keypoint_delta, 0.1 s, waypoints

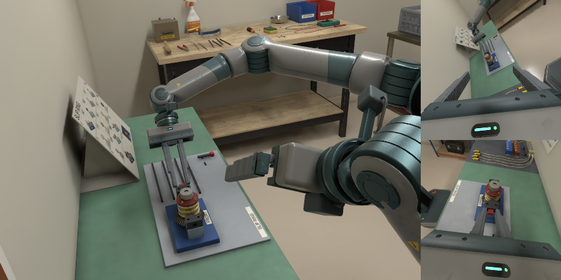R -131 589 876, 19 69 -70, -97 0 -26, 25. L 69 337 480, -33 57 75, 91 40 11, 128. Base. Camera 685, -4 47 88, 100 8 0

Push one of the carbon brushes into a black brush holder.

R500500500496500499504500501 L500500499501500501501500501 B500501500
